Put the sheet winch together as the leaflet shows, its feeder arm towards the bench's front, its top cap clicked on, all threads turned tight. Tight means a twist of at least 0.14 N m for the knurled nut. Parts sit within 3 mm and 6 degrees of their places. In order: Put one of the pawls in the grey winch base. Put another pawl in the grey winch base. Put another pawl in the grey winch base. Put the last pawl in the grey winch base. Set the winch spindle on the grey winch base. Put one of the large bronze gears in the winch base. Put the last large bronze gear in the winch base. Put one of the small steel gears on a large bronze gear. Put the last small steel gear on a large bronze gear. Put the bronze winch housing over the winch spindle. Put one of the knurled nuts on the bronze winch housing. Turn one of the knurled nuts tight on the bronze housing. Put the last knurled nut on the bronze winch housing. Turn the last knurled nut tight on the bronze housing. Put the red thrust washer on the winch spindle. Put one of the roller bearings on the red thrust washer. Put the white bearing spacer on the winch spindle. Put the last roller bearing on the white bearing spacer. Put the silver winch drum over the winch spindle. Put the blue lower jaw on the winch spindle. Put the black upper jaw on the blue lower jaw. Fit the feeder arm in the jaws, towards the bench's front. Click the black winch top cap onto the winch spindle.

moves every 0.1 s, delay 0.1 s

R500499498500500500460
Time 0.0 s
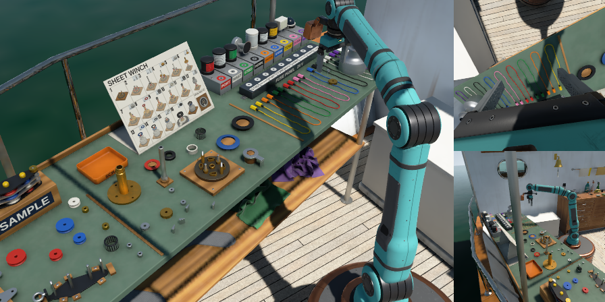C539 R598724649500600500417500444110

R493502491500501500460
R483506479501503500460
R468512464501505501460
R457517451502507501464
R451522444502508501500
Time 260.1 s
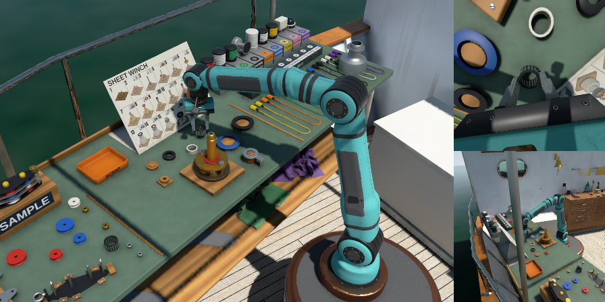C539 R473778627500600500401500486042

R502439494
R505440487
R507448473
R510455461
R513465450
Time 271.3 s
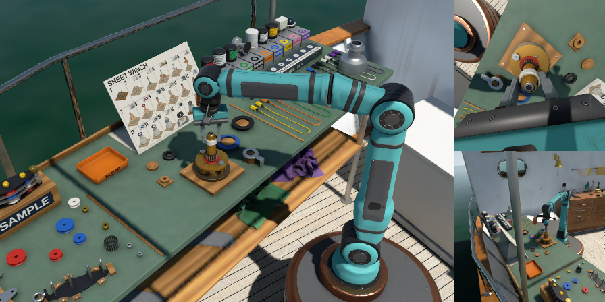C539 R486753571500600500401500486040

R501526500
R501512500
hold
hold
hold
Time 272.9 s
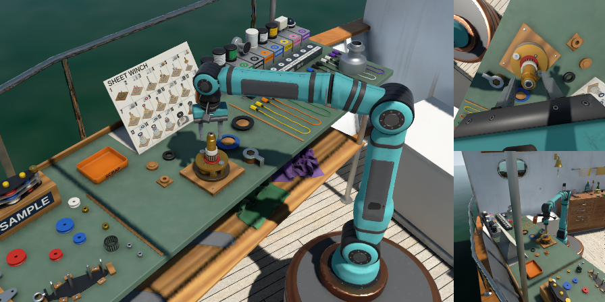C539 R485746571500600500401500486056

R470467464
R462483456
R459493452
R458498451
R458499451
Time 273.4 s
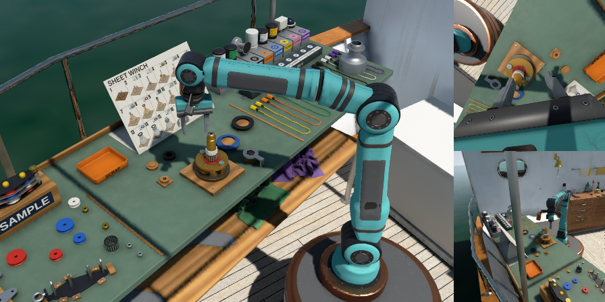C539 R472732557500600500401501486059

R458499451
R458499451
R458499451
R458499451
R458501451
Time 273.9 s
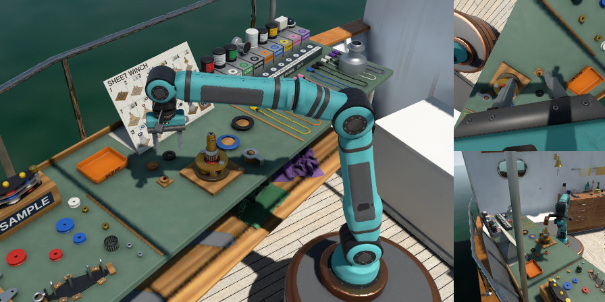C539 R452732535501600500401501487059

R459503451
R459507452
R459510452
R460516453
R461522455
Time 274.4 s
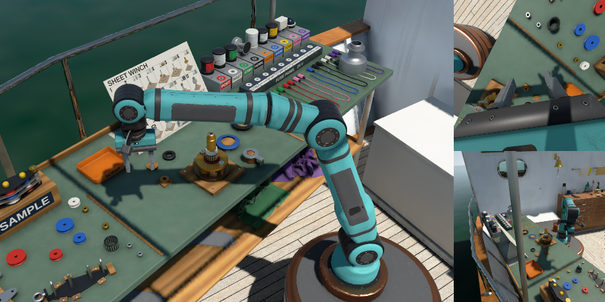C539 R433735514501600500401501487059

R464529458
R467535461
R471542465
R476548471
R481554477
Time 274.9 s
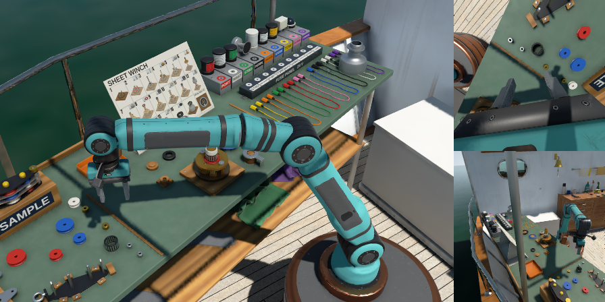C539 R416748496501600500401501486059

R487558484
R492555489
R497547494
R499532497
R501517499
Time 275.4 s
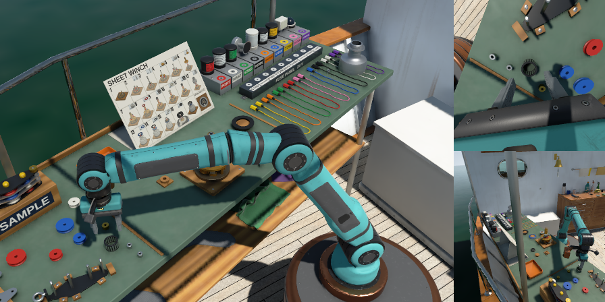C539 R409773489501600500401501486059

hold
hold
hold
hold
R502507501
R502517501
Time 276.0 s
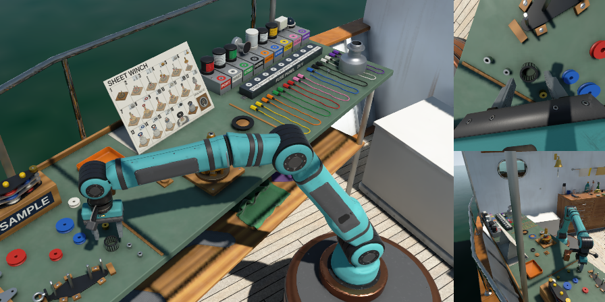C539 R409777489500600500401500486059

R502523501
R502522500
R502513500
hold
R501500500
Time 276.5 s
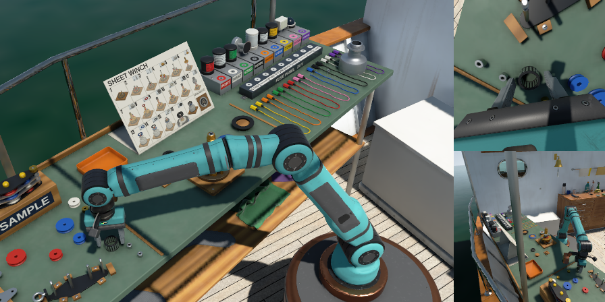C539 R410786489500600500401500486059

R501498500500500500460
R501498500500500500460
R501498500500500500460
R501498500500500500490
R501498500500500500490
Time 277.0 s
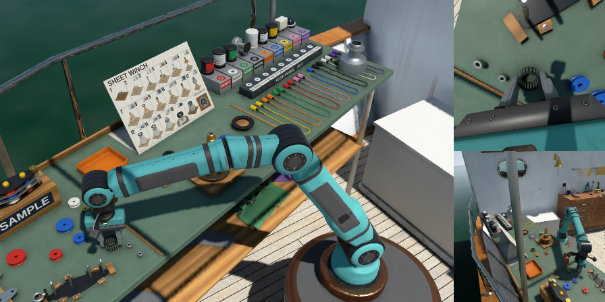C539 R410786489501600500401501487042

R501498499500500500490
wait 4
R504484503
R509471508
R519461520500500501500
R530462531
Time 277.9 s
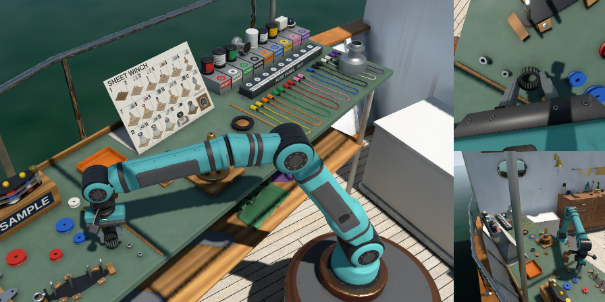C539 R411781491501600500401501487042

R537467540
R540470544
R541474544
R541475545
R541475544
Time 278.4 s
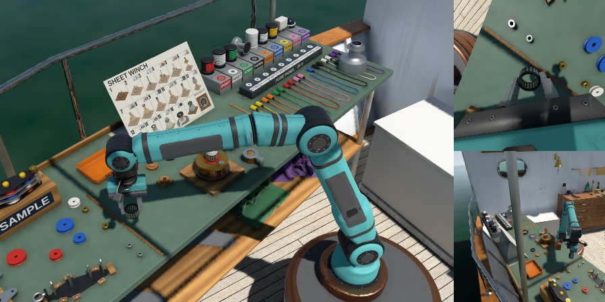C539 R427768508500600499401500487042

R541475545
R542474544
R542474545
R542474545
R541475545
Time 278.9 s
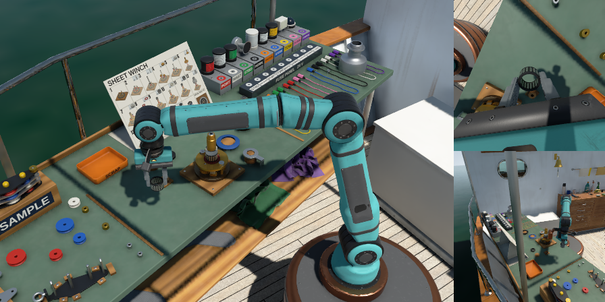C539 R445757528500600499401500487042

R541475545
R541475544
R541474544
R541475544
R541474545
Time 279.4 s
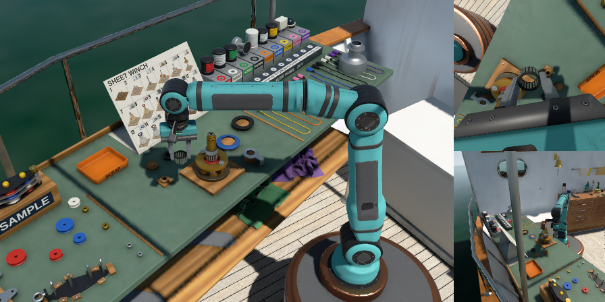C539 R463747547500600499401500487042

R542475545
R541476544
R540479542
R532489534
R524499525
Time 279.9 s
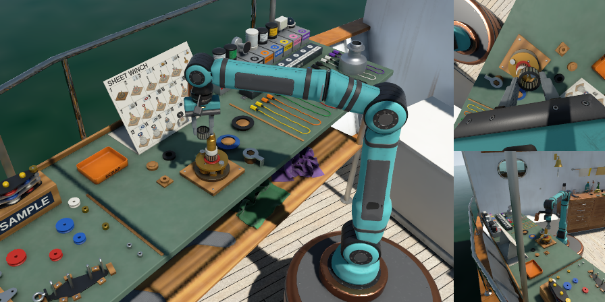C539 R481737567500600499401500486042

R513504513
hold
hold
R501499499
hold
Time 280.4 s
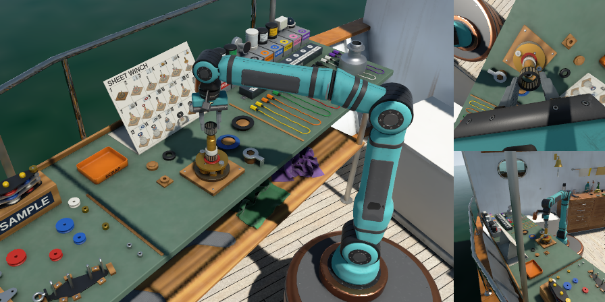C539 R485738571500600500401500486042

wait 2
R502503500
R502507501
R502511501
R501511500
R501513499
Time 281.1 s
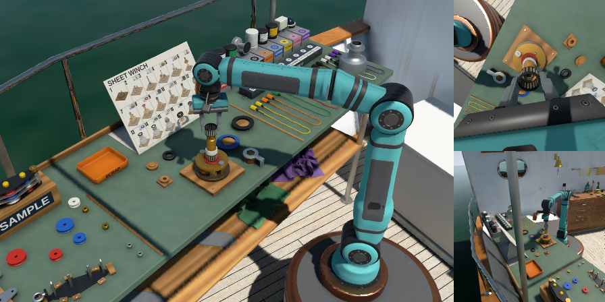C539 R485740572500600500401500486042

R501516499
R502525500
R501533500
R501530500
R501521500
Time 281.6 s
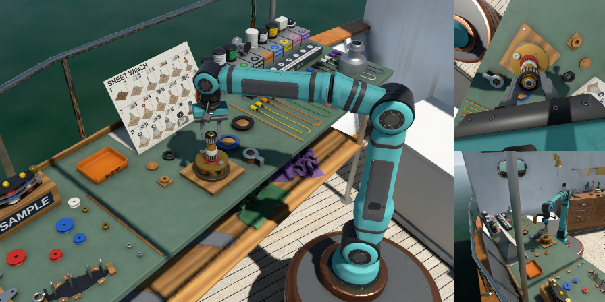C539 R485750572500600500401500486042

R501510500
hold
hold
hold
R501499499500500500510
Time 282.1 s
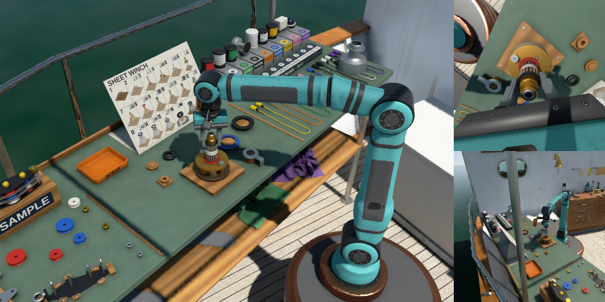C539 R485756572500600500401500486042

hold
hold
R502498500
R502495500
R502483500
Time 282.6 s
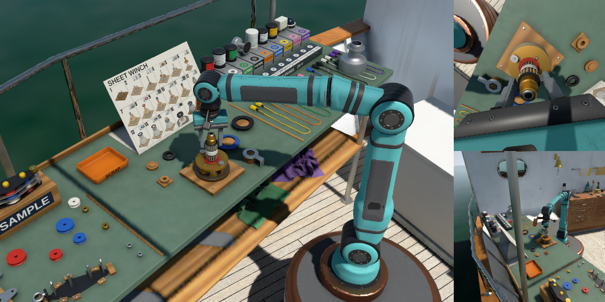C539 R485756572501600500401500486052

R502467501
R506447506
R514438515500500500520
R529448532
R543468547
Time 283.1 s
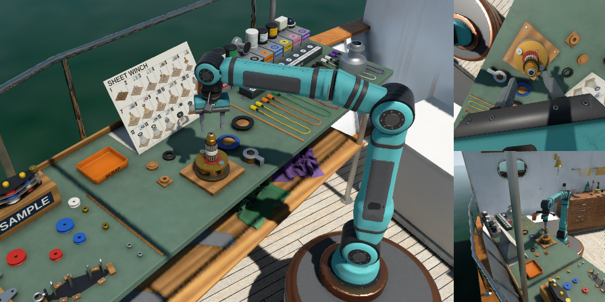C539 R488738575500600500401500486064

R553486558
R556495562
R556499563501500500500
R556500563
R556499563
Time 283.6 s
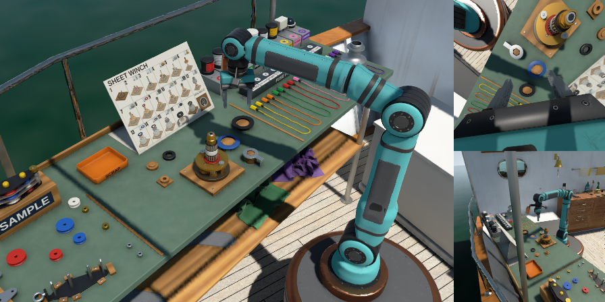C539 R510733600500600499401500486072

R557499563
R557500563
R556500563
R556500563
R556499563
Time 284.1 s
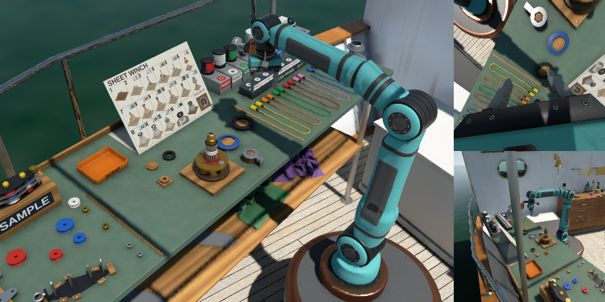C539 R535733627500600499401499486072

R556500563
R556500563
R556500563
R556500563
R556500563
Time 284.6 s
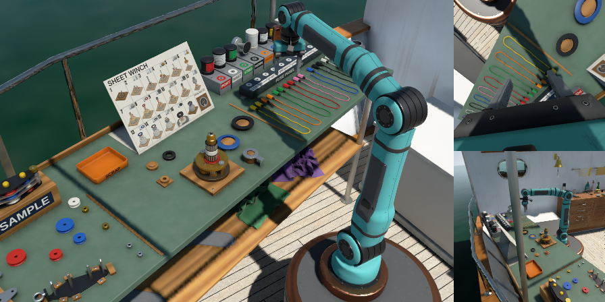C539 R559733654499600499401499486072

R556500563
R556500562
R556500562
R556499562
R556500563
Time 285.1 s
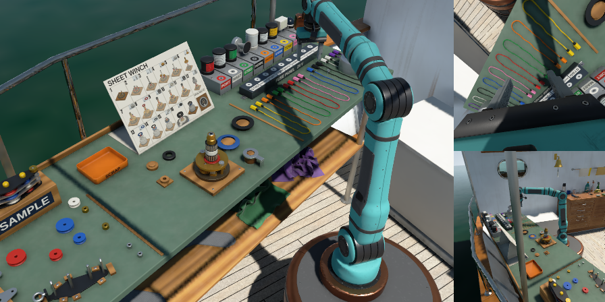C539 R584733681500600500401499486072

R555500563
R555500563
R555500563
R556500562
R555500562
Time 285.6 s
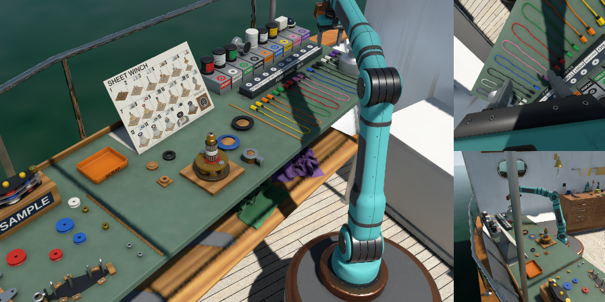C539 R608733709500600500401500486072

R555499562
R554499562
R554500561
R554503561
R553509559
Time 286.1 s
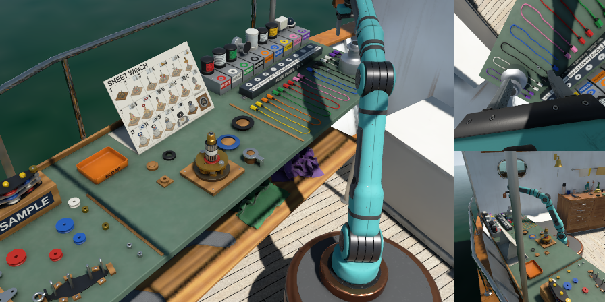C539 R633733736500600500401500486072

R548523554
R540536545
R527542530
R515538516
R505524504
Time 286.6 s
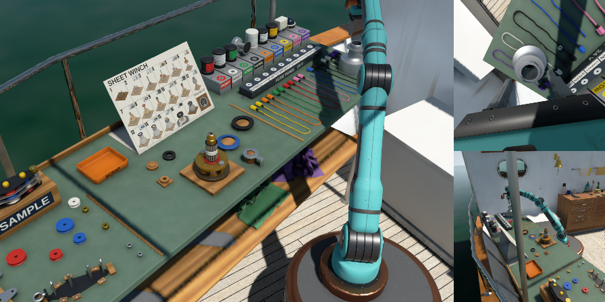C539 R651746757500600500401500486072

hold
hold
hold
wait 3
R498498498
hold
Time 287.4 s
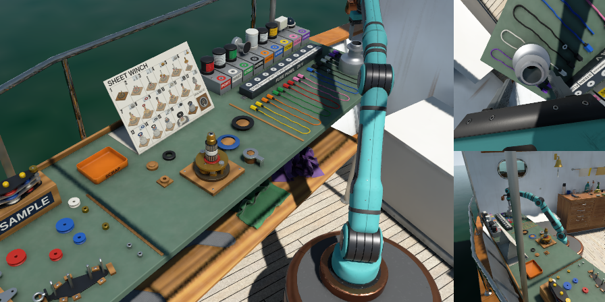C539 R652750758500600500401500486072

hold
hold
hold
R497508500
R496518501
R495525501
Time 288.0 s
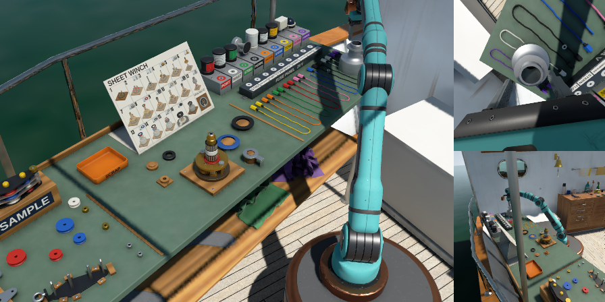C539 R651752758500600500401500486072

R498523500
R499514498
hold
R500500498
R500498499500500500460
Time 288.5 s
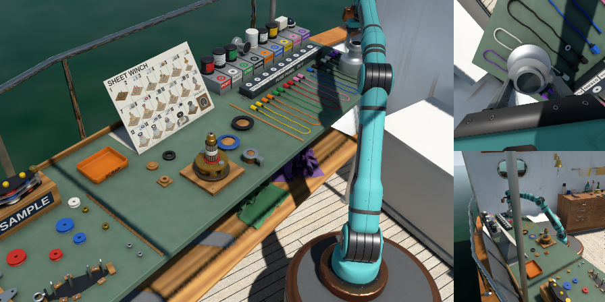C539 R650760758500600500401500486072

R500498499500500500460
R500498499500500500460
R500498499500500500490
R500498499500500500490
R500498499500500500490
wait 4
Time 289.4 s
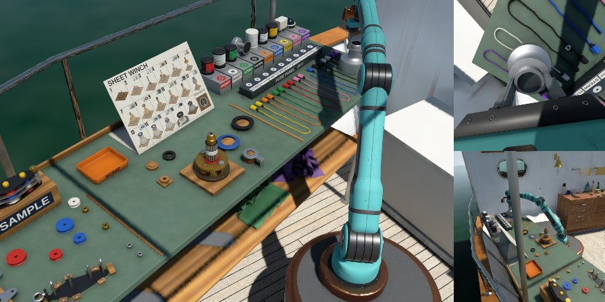C539 R651760758500600500401500486056

R499483497
R497466495
R488445485
R478433474
R466438459
R458451449
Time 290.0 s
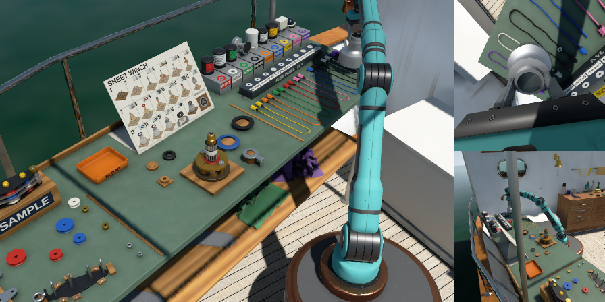C539 R649749756500600499401500486056

R451468442
R448478439
R447484438
R448486437
R448486437
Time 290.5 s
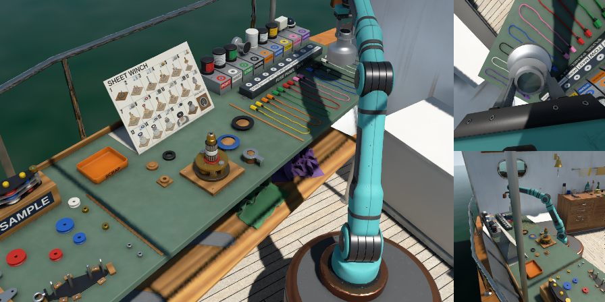C539 R626732731500600500401500486056

R448486437
R447487438
R447487438
R447487438
R447486438
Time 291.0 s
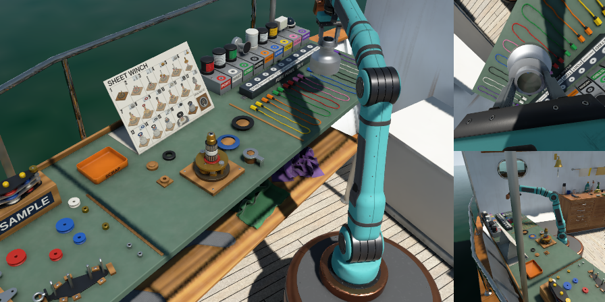C539 R603728704500600500401500486056

R447486438
R447487438
R447487437
R447487437
R446486438
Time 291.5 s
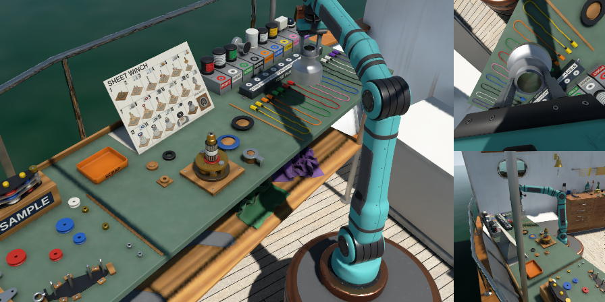C539 R581725680500600500401500486056

R446487438
R446487439
R447487438
R447487438
R447487438
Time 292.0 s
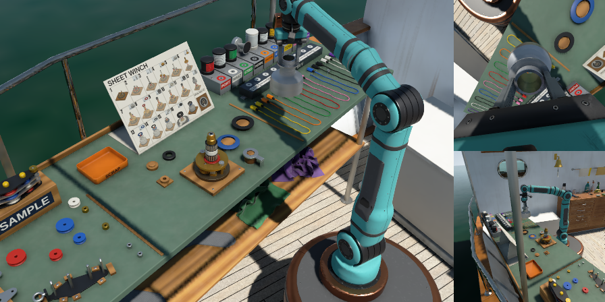C539 R555720650500600500401500487056

R447487438
R447487438
R447487438
R446487438
R447487438
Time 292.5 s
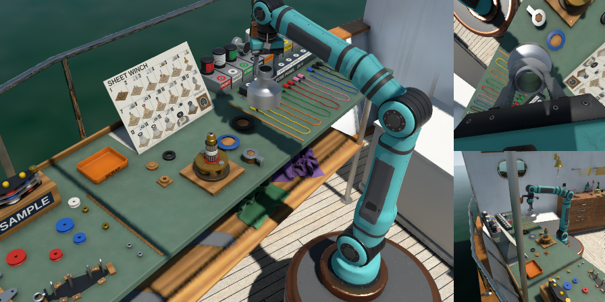C539 R532716623500600500401500486056

R446487439
R447487439
R446488439
R447488438
R447489438
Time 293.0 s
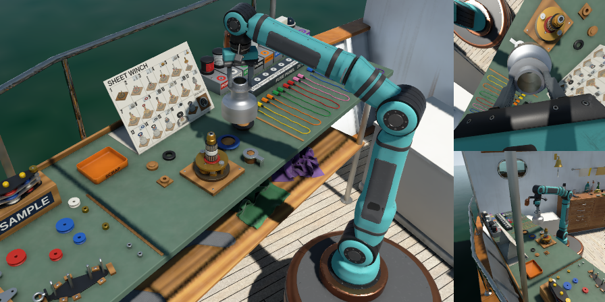C539 R508712597500600500401500486056

R448494440
R452505445
R468528462
R485547481
R498550496
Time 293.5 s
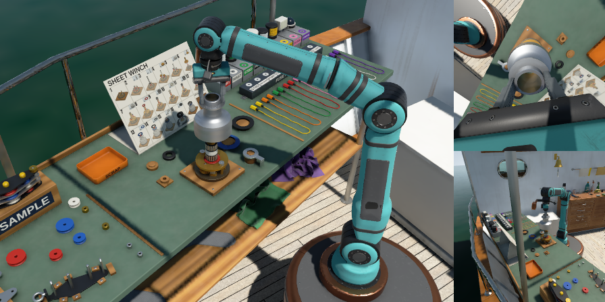C539 R486714572500600500401500486056

R501539501
R500521501
hold
R501498500
hold
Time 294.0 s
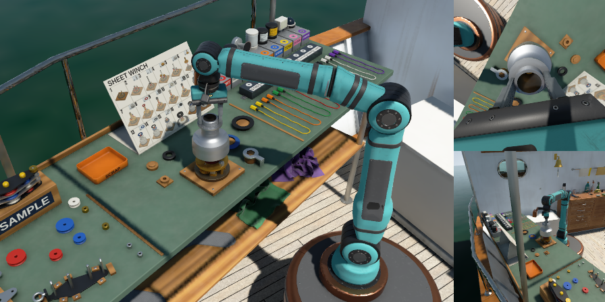C539 R485731571500600500401500486056

hold
hold
hold
R502496500
R503497501
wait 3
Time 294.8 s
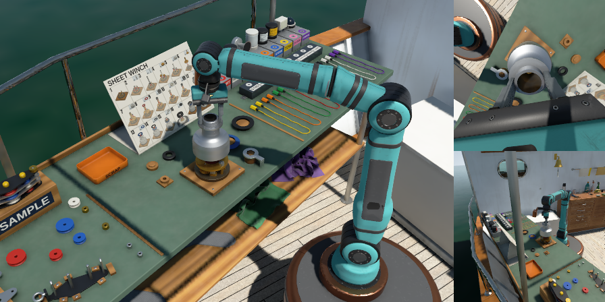C539 R485731572500600500401500486056

R502501499
R502506499
R502509499
R502508499
hold
R502499500
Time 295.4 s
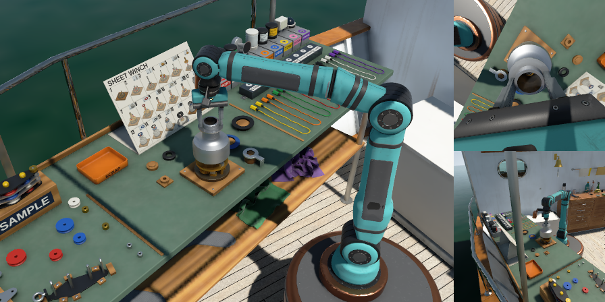C539 R485734571500600500401500486056

hold
hold
R501505500
R501513499
R501521499
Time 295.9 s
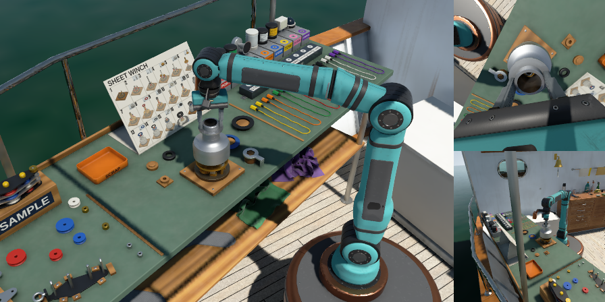C539 R485737571500600500401500486056

R502521499
R502522500
R502521500
R502518500
R502514500
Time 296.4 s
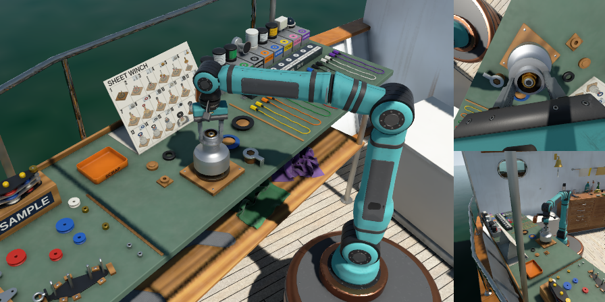C539 R485748571500600500401500486056

R502506500
hold
hold
R501499499501500500512
hold
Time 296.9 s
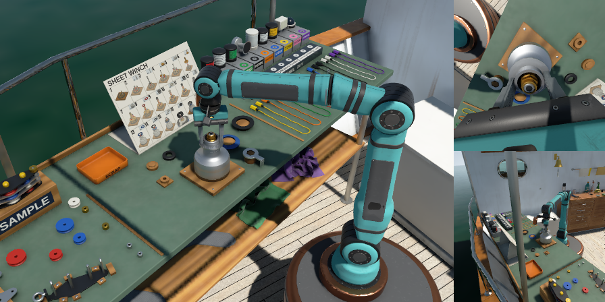C539 R486752571500600500401500486056

hold
hold
R501497500
R502484501
R503471504500498500500
R508463519500495500500
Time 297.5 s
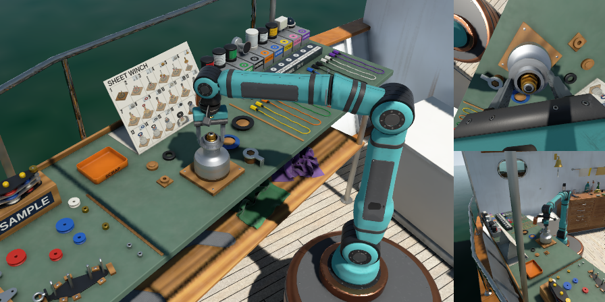C539 R485751571500600500401500486068

R513465535500491500540
R518476551500489500500
R521489558500487500500
R522502561500487500500
R522512560500487500500
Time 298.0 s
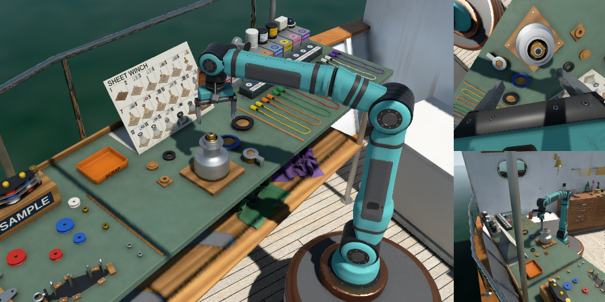C539 R491738587500600500403500474108

R520526553500488500500
R517540544501489500500
R513552533501490500500
R509559524501491500500
R506562515500492500500
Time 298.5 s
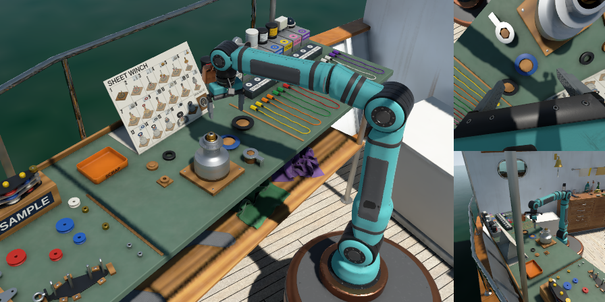C539 R499751609500600500410500457108

R505562510500492500500
R504554505500493500500
R502543502501495501500
R501525500
hold
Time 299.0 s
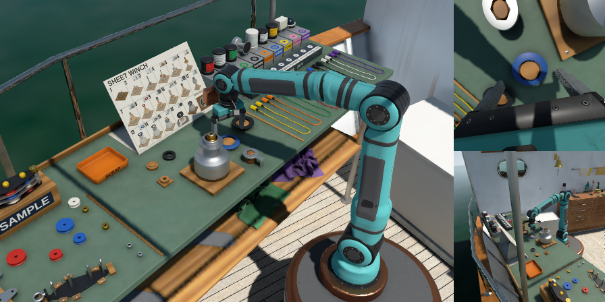C539 R501777614501600500415500447108

R501501500500500500500
hold
hold
R501508500
R500516500
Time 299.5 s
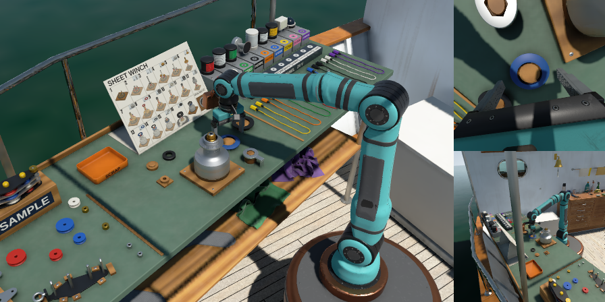C539 R500780614500600500416500446108

R500522501
R500520500
R501513500
hold
hold
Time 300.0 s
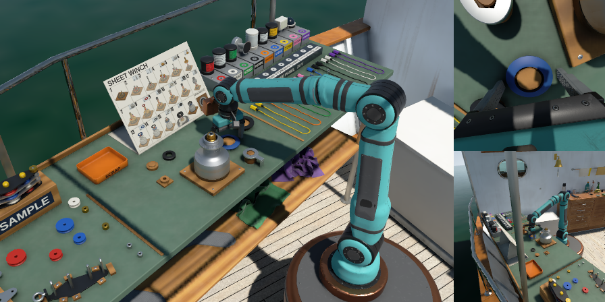C539 R500788614500600500416500446108

R501498500500500500460
R501498499500500500460
R501498499500500500460
R501499499500500500490
R502499500500500500490
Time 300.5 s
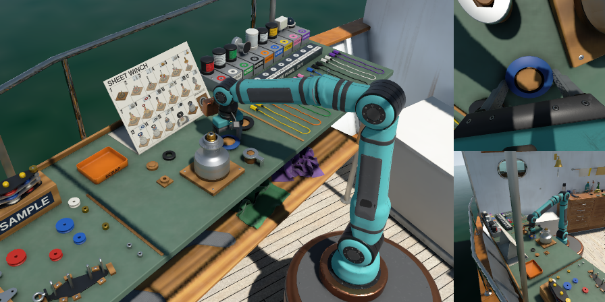C539 R500788614500600500416500446090

R501499500500500500490
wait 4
R501485500
R501470499
R501451498
R501441496
